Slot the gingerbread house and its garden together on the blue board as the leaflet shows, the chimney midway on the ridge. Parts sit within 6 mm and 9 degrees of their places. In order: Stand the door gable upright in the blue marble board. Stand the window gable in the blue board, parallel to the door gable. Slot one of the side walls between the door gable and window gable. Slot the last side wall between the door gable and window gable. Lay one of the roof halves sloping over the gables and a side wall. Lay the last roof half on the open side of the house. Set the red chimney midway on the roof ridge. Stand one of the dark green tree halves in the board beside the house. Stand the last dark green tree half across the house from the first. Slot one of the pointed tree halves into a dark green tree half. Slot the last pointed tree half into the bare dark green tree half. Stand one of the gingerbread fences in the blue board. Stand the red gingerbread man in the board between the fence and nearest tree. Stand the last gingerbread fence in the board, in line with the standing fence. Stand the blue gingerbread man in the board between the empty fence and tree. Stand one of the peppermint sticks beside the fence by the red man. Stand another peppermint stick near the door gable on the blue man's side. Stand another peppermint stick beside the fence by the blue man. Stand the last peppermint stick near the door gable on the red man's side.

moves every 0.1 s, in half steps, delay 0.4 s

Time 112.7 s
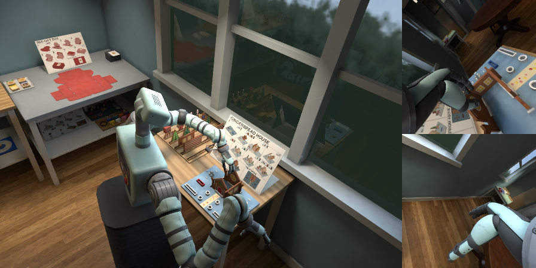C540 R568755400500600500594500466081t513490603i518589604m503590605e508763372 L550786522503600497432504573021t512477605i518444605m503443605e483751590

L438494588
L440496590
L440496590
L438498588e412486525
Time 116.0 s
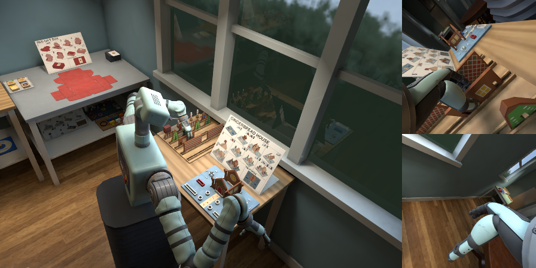C540 R567755400500600500594500466081t513490603i518589604m503590605e508764372 L491807611500600500434500575021t512477605i518444605m503443605e411743615

Lt501493499m500504500
Li500503500
Li500503500m500504500
Lt500496499i500503500
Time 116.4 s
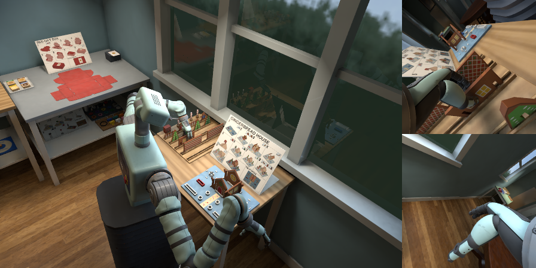C540 R567755400500600500594500466081t513490603i518589604m503590605e508764372 L491807611500600500434500575012t513472605i518448605m503447605e411743615

Lt500493499i500503500m500504500
Lt499491498i500503500m501504500
Lt499490497
Li500504500
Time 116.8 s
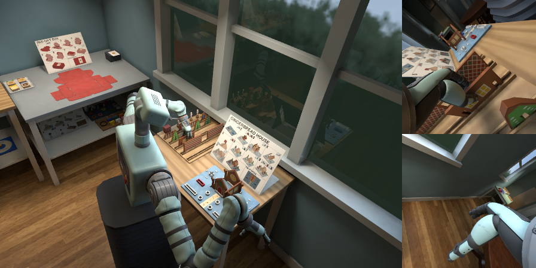C540 R567755400500600500594500466081t513490603i518589604m503590605e508764372 L491807611500600500434500575004t514468604i518450606m503451606e411743615

L498496498t498493497i500505499m500505498
L498486498
L498472500
L498462500
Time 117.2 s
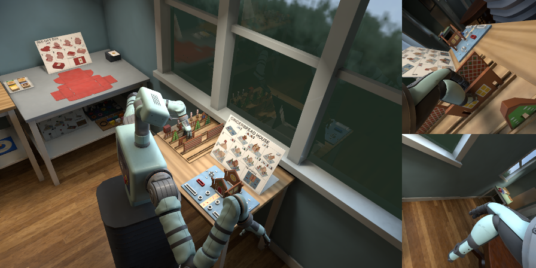C540 R567755400500600500594500466081t513490603i518589604m503590605e508764372 L491807611500600500434500575003t513466605i518450607m504451608e411742615

L498462498
L500476498
hold
hold
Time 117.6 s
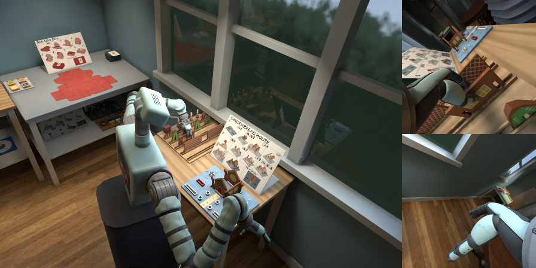C540 R568755400500600500594500466081t513490603i518589604m503590605e508764372 L491804611500600500434500575003t512467605i519451607m503451607e410741615

hold
L498474496
L501450492
L510432481
L518422468
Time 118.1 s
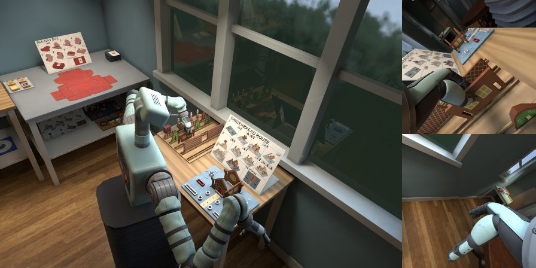C540 R568755400500600500594500466081t513490603i518589604m503590605e508764372 L492800611500600500434500575003t512467604i519452607m503451607e410738615

L528422452498500498500
L535428441
L540436433498498496500
L542442428496498497500
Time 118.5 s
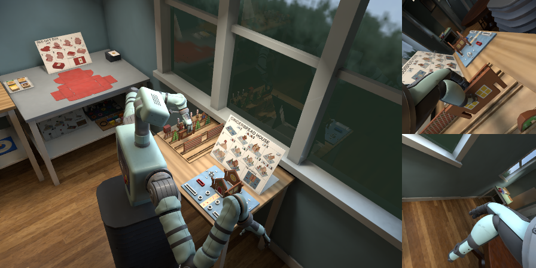C540 R567755400500600500594500466081t513490603i518589604m503590605e508764372 L493791609500600500434500575003t512467604i519452607m503451607e409733615

L543448424
L545454422496500497500
L547462420
L549464420498500496500
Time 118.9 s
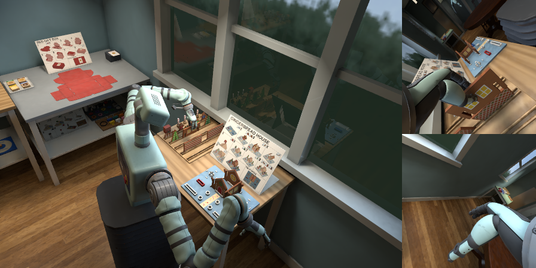C540 R568755400500600500594500466081t513490603i518589604m503590605e508764372 L500776596501600499433501575003t512467604i519452607m503451607e414729616

L548468418496500497500
L548474416496498497500
L550480415495498495500
L550484415
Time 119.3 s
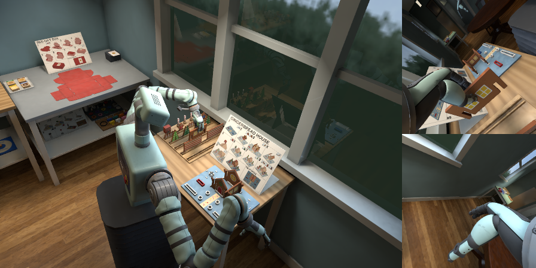C540 R568755400500600500594500466081t513490603i518589604m503590605e508764372 L510766579502600497433504574003t512467604i519452607m503451607e426731618

L548490416496500497500
L548496416496500497500
L550504415
L550512417498498496500
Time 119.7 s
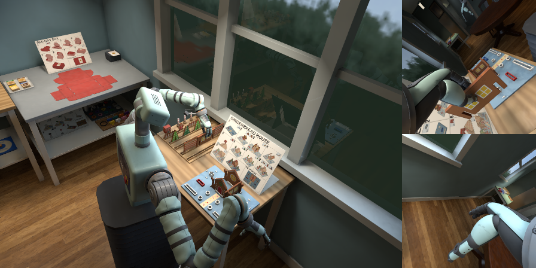C540 R568755400500600500594500466081t513490603i518589604m503590605e508764372 L522761561505600495433507574003t512467604i519452607m503451607e443734616

L547526422
L541540426498500496500
L531556444498500496500
L522564463
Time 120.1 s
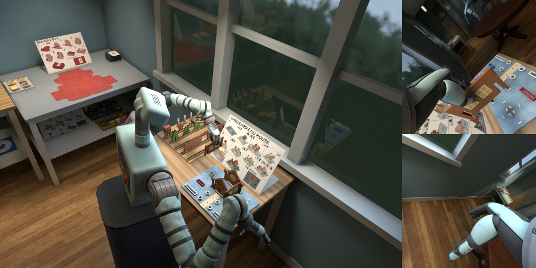C540 R568755400500600500594500466081t513490603i518589604m503590605e508764372 L532760544506600493433509574003t512467604i519452607m503451607e462735609

L510560483
L502548496
L498526500
hold
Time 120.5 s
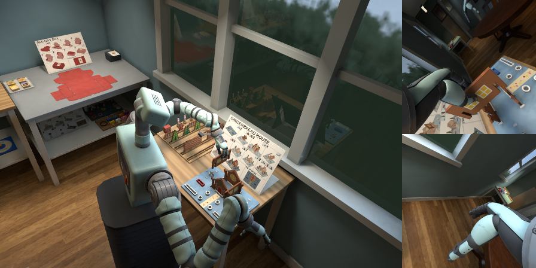C540 R568755399500600500594500466081t513490603i518589604m503590605e508764372 L542767527507599492433511573003t512467604i519452607m503451607e476742600

hold
hold
L496508502498500498500
L497518504
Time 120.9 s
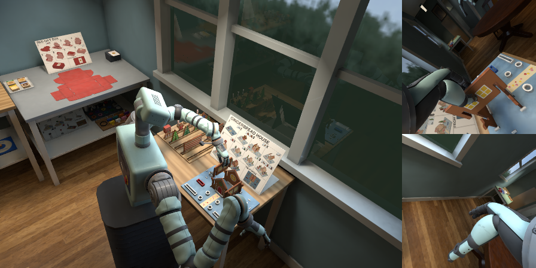C540 R568755400500600500594500466081t513490603i518589604m503590605e508764372 L545779523508599491433512573003t512467604i519452607m503451607e476749597

L497526504
L496532502
L496538500
L496544500
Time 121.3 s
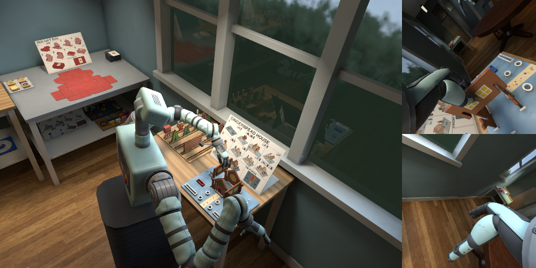C540 R568755399500600500594500466081t513490603i518589604m503590605e508764372 L545781523509599490433513573003t512467604i519452607m503451607e476750597

L498546500
L498548500
L496548500
L496546502
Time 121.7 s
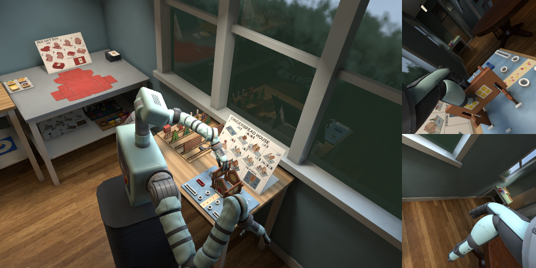C540 R568755400500600500594500466081t513490603i518589604m503590605e508764372 L545789524508599490433513573003t512467604i519452607m503451607e474755597

L498538502
L498530500
L496516500
hold
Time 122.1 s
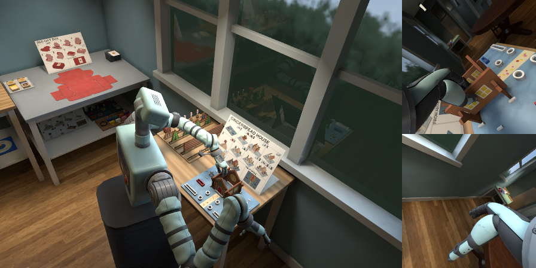C540 R568755400500600500594500466081t513490603i518589604m503590605e508764372 L545799524508599490433513573003t512467604i519452607m503451607e472761595

hold
Lt499499499i500502499m500502499
Lt500499500i500501500m500501500
Lt500501500i500499500m500499500
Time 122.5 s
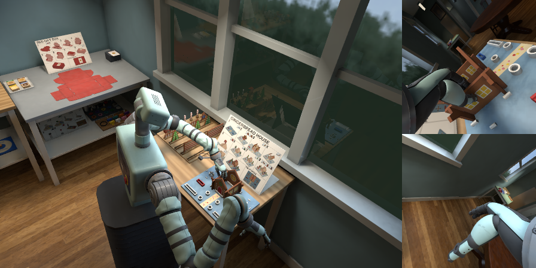C540 R568755400500600500594500466081t513490603i518589604m503590605e508764372 L545806524509599490433513573003t512467604i519452607m503451607e471765593

L498494500t500501500i500498500m500498500
L498474500t500502500i500497500m500497500
L497450504t500503500i500497500m500497500
L486440520t500508500i500493499m500493499
L475440539i499494499m500494498
L461456563502500502500t501506500i499496499m500496498
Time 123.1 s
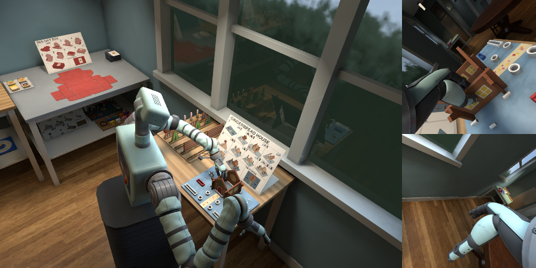C540 R568755400500600500594500466081t513490603i518589604m503590605e508764372 L545806524508599490433513573006t512469605i519450607m503450607e471765594

L452474582502502504500m500499499
L448482589502502504500
L447486591502500504500
L447490591504500503500m500501500
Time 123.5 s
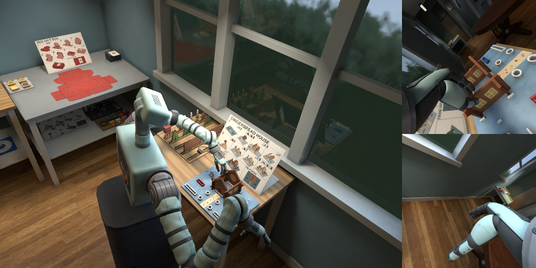C540 R568755399500600500594500466081t513490603i518589604m503590605e508764372 L542795528509599490433513573017t512475605i519445606m503444606e469758599

L447492591504502503500
L446494589505502505500
L447494591
L447496591504500503500
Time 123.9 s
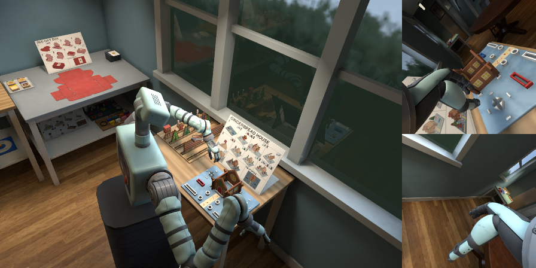C540 R568755400500600500594500466081t513490603i518589604m503590605e508764372 L532791547507599492433510573021t513477605i518443605m503443605e454751610

L447498591505500505500
L446500589505502505500
L448502589
L452504582502500504500
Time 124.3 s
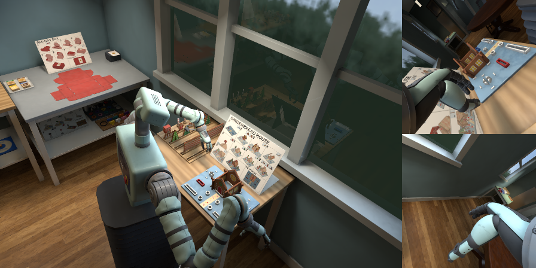C540 R568755400500600500594500466081t513490603i518589604m503590605e508764372 L521789566504600495433506574021t513477605i518443605m503444605e438744616

L456508572504500503500
L468518550
L482524530
L492516513
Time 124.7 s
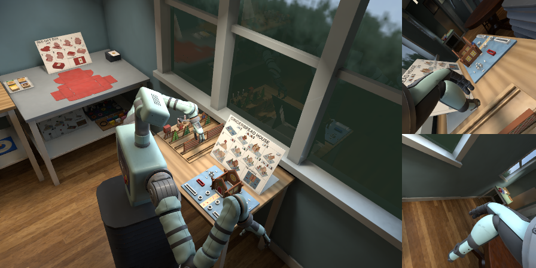C540 R567755400500600500594500466081t513490603i518589604m503590605e508764372 L509790586502600498434503575021t513478605i518443605m503444605e424737617

hold
hold
hold
L498516498
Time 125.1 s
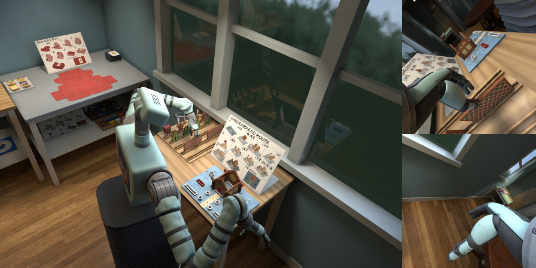C540 R567755400500600500594500466081t513490603i518589604m503590605e508764372 L502794598501600500434501575021t513478605i518443605m503444605e418736617

L500534498
L500536498
L498530498
L498518498
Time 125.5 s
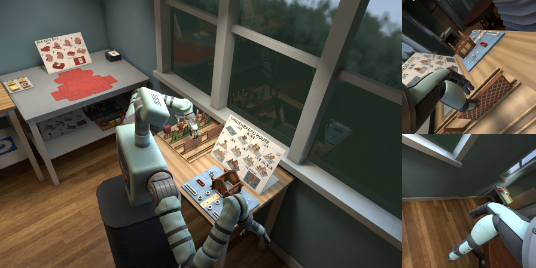C540 R568755400500600500594500466081t513490603i518589604m503590605e508764372 L502795599500600500434500575021t513478605i518443605m503444605e417736617

hold
L498498498500500502500
hold
hold
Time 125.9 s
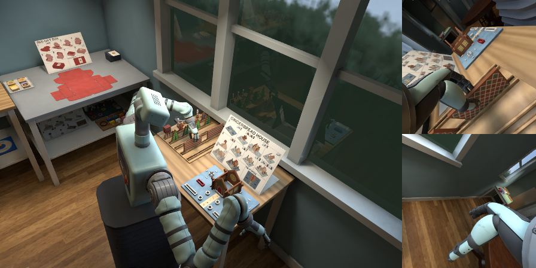C540 R568755400500600500594500466081t513490603i518589604m503590605e508764372 L502802598500600500434500575021t513478605i518443605m503444605e418741616

Lt500493500i500504500m500504500
L498496500t500494500i501504500
Lt500494500
Lt501493499i500504500m500504500
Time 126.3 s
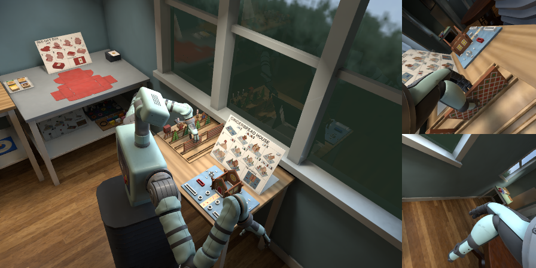C540 R567755400500600500594500466081t513490603i518589604m503590605e508764372 L502803598499600500434500575021t513478605i518443605m503444605e419741616

Lt501493499m500504500
Li499503500
Li500503500m500504500
Lt500495499i500503500
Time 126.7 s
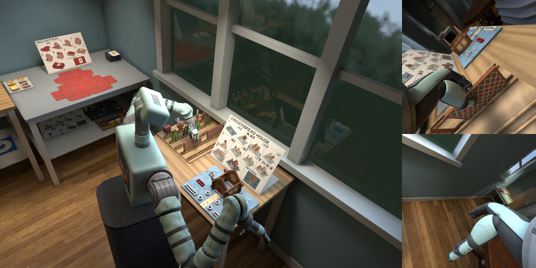C540 R567755400500600500594500466081t513490603i518589604m503590605e508764372 L502803598499600500434500575011t513472605i519447605m503448605e419741616

Lt500493499i500504500m500504500
Lt499491498m500504500
Lt499490497
Lt499491497i500506499
L498498500t499493497m500505498
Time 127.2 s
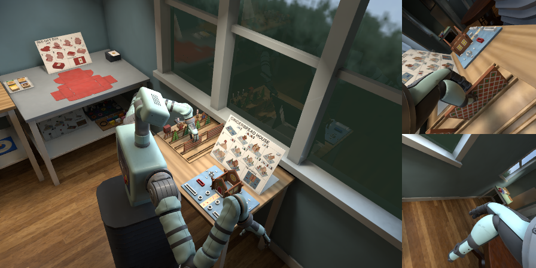C540 R568755400500600500594500466081t513490603i518589604m503590605e508764372 L502803598499600500434500575004t514468604i518450606m503451606e419741616

L498486500
L498472500
L498464500
L498462498
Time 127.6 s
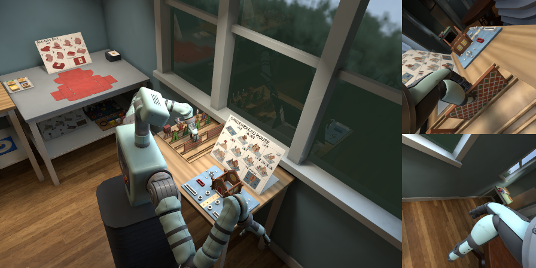C540 R567755400500600500594500466081t513490603i518589604m503590605e508764372 L502803598499600500434500575003t513466605i518451607m503451608e419741616

L498474498
hold
hold
hold
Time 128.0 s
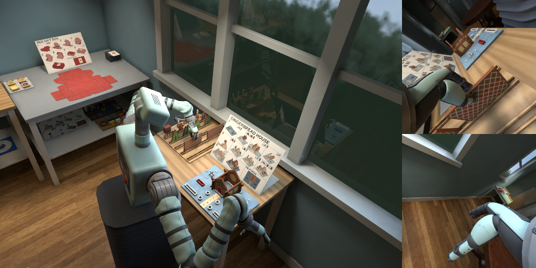C540 R568755400500600500594500466081t513490603i518589604m503590605e508764372 L502799599500600500434500575003t513467605i519452607m503452607e418739617

hold
L506482485502500502500
L516468468506500503500
L530468448509500507500
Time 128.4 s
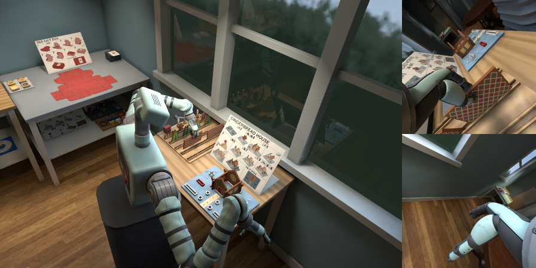C540 R567755400500600500594500466081t513490603i518589604m503590605e508764372 L502796598499600500434500575003t513467605i519452607m503452607e418737617

L540472431511500511500
L546472418514500512500
L550474413516500514500
L552476411518500516500
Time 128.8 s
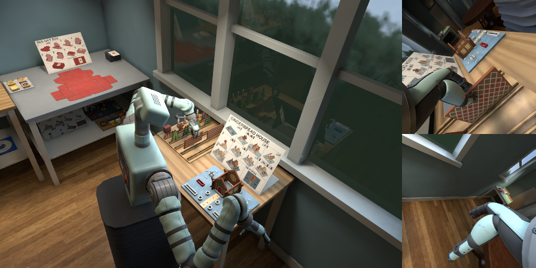C540 R567755400500600500594500466081t513490603i518589604m503590605e508764372 L504793595498600502434497575003t513467605i519452607m503452607e420736617

L551478409518500516500
L549478409518500516500
L550480411518498516500
L550482411518498516500
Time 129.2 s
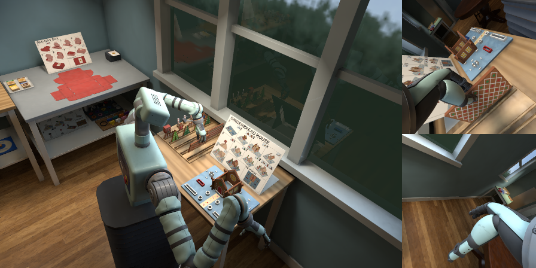C540 R568755400500600499594500466081t513490603i518589604m503590605e508764372 L512788581490599511435485574003t512467605i519452607m503452607e437737617

L550484411518500516500
L549486409518500516500
L550486411518500516500
L550488411516500514500
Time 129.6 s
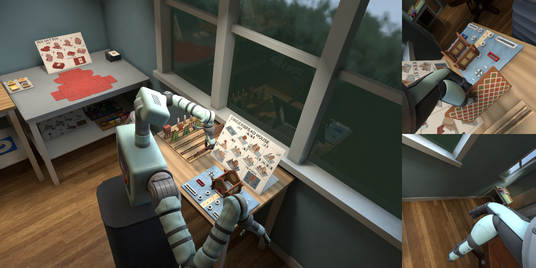C540 R568755400500600499594500466081t513490603i518589604m503590605e508764372 L524784562477594525438466571003t512467605i519452607m503452607e464734609

L548490414516500512500
L545494420513500510500
L540500429509500509500
L530512448507500505500
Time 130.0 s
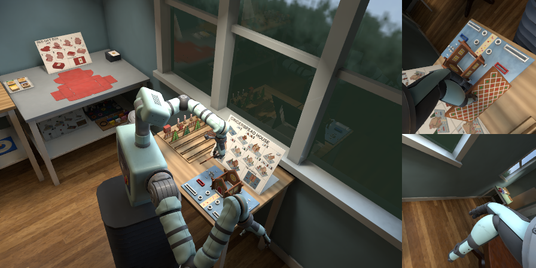C540 R568755400500600500594500466081t513490603i518589604m503590605e508764372 L536781540464584539444446563003t512467605i519452607m503452607e488727590

L518520470504502502500
L506514487
hold
hold
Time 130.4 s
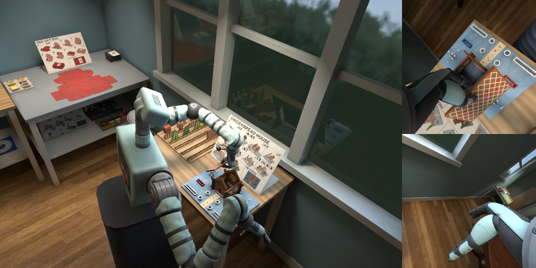C540 R568755399500600500594500466081t513490603i518589604m503590605e508763372 L547780522456576548450435557003t512467605i519452607m503452607e501724565

hold
L498508498496498498500
L500516496494498497500
L502516496
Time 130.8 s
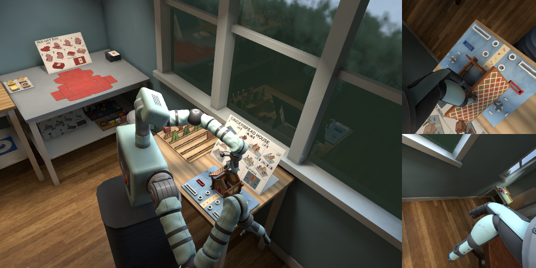C540 R568755400500600500594500466081t513490603i518589604m503590605e508763372 L549783518455574550451433555003t512467605i519452607m503452607e503726557

L502516496
L502514496
L502510498
L498504498
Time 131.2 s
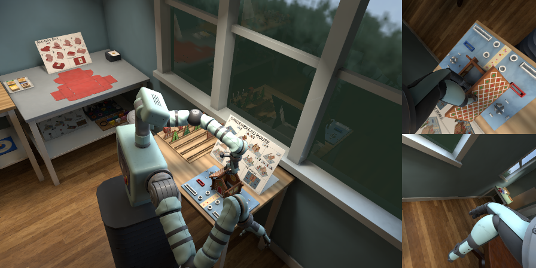C540 R568755399500600500594500466081t513490603i518589604m503590605e508763372 L550785517456576548450435557003t512467605i519452607m503452607e503728558

hold
hold
hold
hold
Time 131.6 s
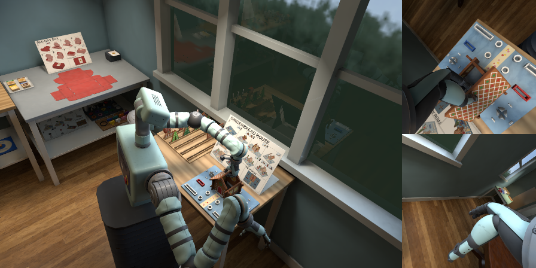C540 R568755400500600500594500466081t513490603i518589604m503590605e508763372 L551789517456576547449435557003t512467605i519452607m503452607e504731556

hold
L496498502
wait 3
Lt499499499i500502499m500502499
Lt499500500i500501500m500501500
Lt500501500i500499500m500499500
L498494500t500501500i500498500m500498500
L507480489t500502500i500497500m500497500
L518460480t500502500i500497500m500497500
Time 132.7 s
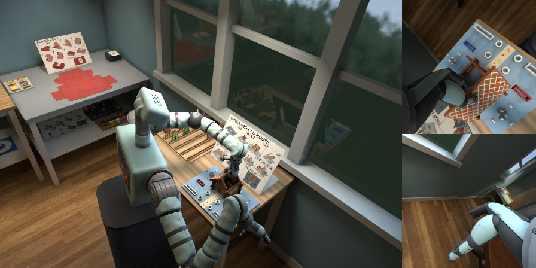C540 R568755399500600500594500466081t513490603i518589604m503590605e508763372 L551789516456576547449435557004t512468605i519452607m503452607e503731556

L515438490t500508500i499492499m500493499
L505422509498500498500
L493418543497502492500i499495499m501496499
L484424570495502489500i500499499
L482436587492502485500m501500499
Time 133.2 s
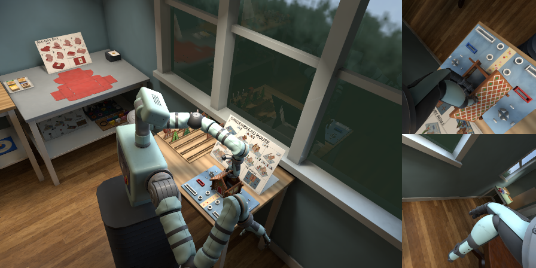C540 R568755400500600500594500466081t513490603i518589604m503590605e508763372 L553785514456576547449435557009t512471605i519449607m502449607e504729552

L481446593494502483500
L480454597494504483500
L480462597492504483500
L478468599492502483500
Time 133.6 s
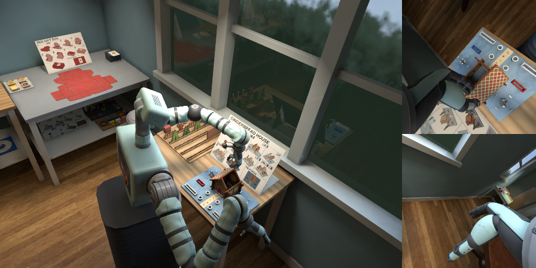C540 R568755399500600500594500466081t513490603i518589604m503590605e508763372 L553769522460580546447439559021t512477605i518443606m503444606e502719562

L478474603494502481500
L477478606494504481500
L477484606492504481500
L479490605492504481500
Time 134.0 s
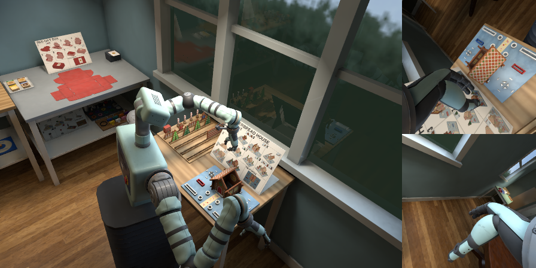C540 R568755400500600500594500466081t513490603i518589604m503590605e508764372 L550760540472586542441449563021t512478605i518444605m504444605e491716584

L479494605492502481500
L478500603492502481500
L478504603493504479500
L478512603493504479500
